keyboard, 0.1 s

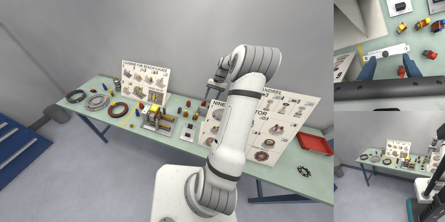R 299 519 558, -18 94 -30, -86 0 50, 56. Base. Head 4 49. Camera 684, 0 76 65, 100 0 0

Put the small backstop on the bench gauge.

> d1
